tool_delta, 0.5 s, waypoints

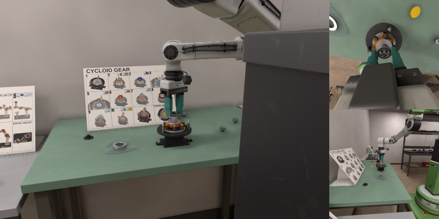R 33 262 884, 0 100 0, 77 0 63, 41. Base. Camera 389, 0 28 96, 100 1 0

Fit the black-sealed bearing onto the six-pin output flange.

R500500513500500500490 B500500500
